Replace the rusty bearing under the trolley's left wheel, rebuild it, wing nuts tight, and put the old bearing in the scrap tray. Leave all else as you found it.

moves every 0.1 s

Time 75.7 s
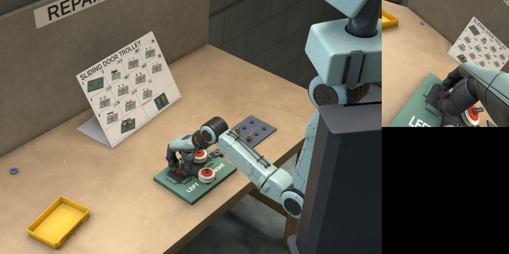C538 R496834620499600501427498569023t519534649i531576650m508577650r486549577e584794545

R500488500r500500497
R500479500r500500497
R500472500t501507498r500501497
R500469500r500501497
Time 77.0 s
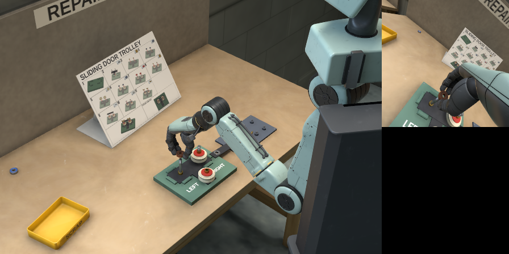C538 R496815620499600501427498569022t519534649i531575650m508576650r486551567e579794549

B506500511
B511500519
B516500526
B520501533
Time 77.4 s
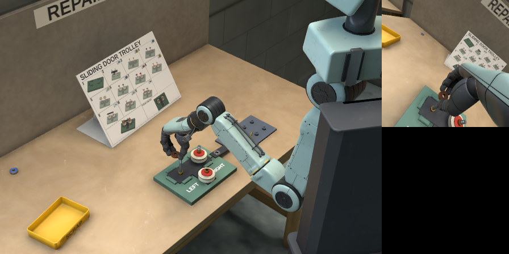C538 R490815619499600501424498565022t519534649i531575650m508576650r486552567e577794552

R499500501 B523501540
R499500500 B527501544
R499500499 B530501549
B533502555
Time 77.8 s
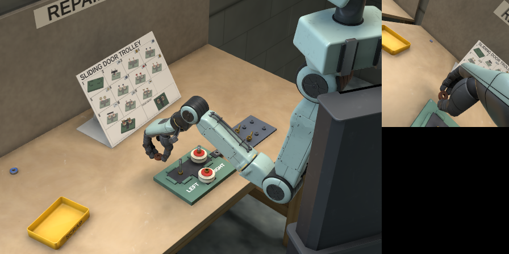C538 R475815616498600501416498554022t519534649i531575650m508576650r486552567e570794561

B535502560
B538502562
B539502564
B540503567
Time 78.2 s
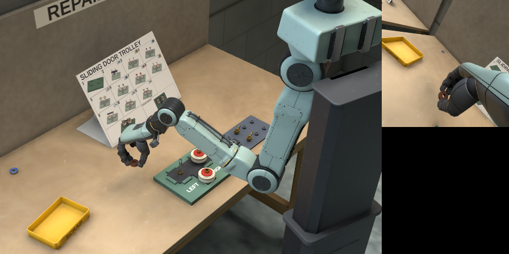C538 R457815609498600501408498539022t519534649i531575650m508576650r486552567e558794572

B540503567
R500500499500499500500 B541503565
B540502564
B539502563
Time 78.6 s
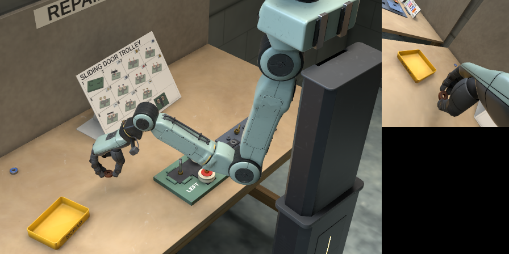C538 R435815594498600500401498517022t519534649i531575650m508576650r486552567e544794581

B537502562
B535502559
B532502554
B530502549
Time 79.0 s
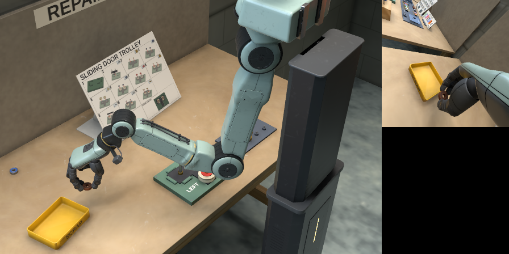C538 R420815579498600500400498498022t519534649i531575650m508576650r486552567e530794586

B526502543
B522501536
B518501529
R501499501 B515501523
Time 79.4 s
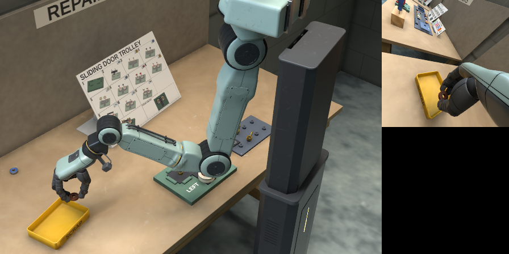C538 R412815569498600500401498487022t519534649i531575650m508576650r486552567e521794588

B510501517
R500500501500501500500 B505501509
hold
hold
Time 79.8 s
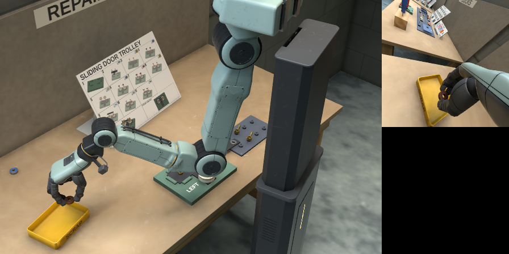C538 R410815566499600500401499485022t519534649i531575650m508576650r486552567e518794588

hold
hold
hold
R498503500500502500500 B500500500
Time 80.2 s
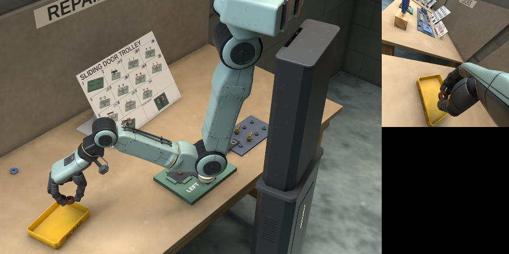C538 R410815566498600500401498484022t519534649i531575650m508576650r486552567e518794588

R496507500500505500500
R492513499500509500500
R489518499500513499500
R487519499500515499500
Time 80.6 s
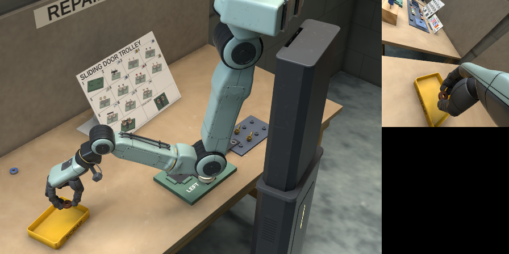C538 R407821566499600500400499498022t519534649i531575650m508576650r486552567e517793587

R487520499500514500500t502510497m500496498
R490523500500512500500
R493525500500510500500t502510498
R496527500
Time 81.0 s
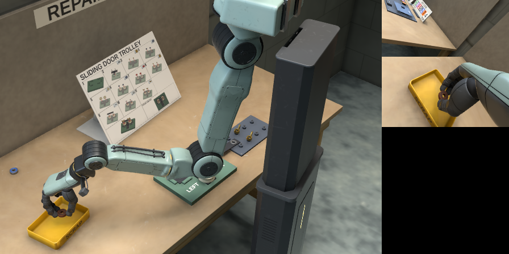C538 R403831566501600500401501517022t520534648i531576650m508576649r486552567e514793586

R498528500
R500522500
R501513500
R501506500
